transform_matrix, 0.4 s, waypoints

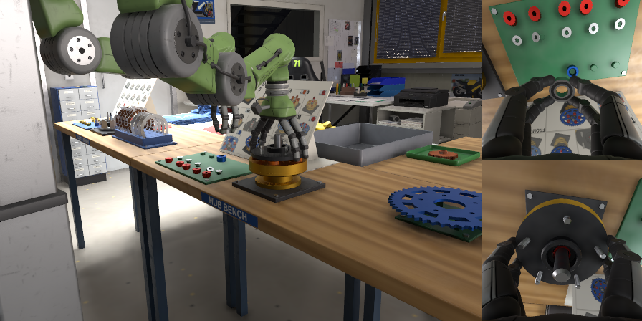R 519 -66 948, 0 -1 -100, 1 100 -1, 126, tips 19 -74 145, 18 74 146, -18 73 146, -18 -74 146. L 594 211 974, 0 0 -100, 32 95 0, 21, tips 19 19 146, 18 -18 146, -18 -19 146, -18 19 146. Base. Camera -272 -695 1183, 70 67 -25, 69 -72 -3
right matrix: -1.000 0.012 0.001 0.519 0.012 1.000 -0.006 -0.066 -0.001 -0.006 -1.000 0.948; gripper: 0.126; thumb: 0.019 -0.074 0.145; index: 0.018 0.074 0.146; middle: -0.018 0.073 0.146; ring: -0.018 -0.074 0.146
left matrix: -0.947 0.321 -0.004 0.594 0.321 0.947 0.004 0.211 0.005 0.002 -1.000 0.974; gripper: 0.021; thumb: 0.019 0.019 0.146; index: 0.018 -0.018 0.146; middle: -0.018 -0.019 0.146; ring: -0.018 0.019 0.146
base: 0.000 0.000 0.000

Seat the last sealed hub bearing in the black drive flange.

right matrix: -1.000 0.010 0.003 0.520 0.010 1.000 -0.005 -0.066 -0.003 -0.005 -1.000 0.946; gripper: 0.117; thumb: 0.018 -0.059 0.149; index: 0.019 0.051 0.152; middle: -0.017 0.051 0.152; ring: -0.017 -0.049 0.152
left matrix: -0.947 0.321 -0.004 0.594 0.321 0.947 0.004 0.210 0.005 0.003 -1.000 0.975; gripper: 0.006; thumb: 0.018 0.009 0.143; index: 0.020 -0.002 0.140; middle: -0.016 -0.004 0.141; ring: -0.016 0.002 0.140
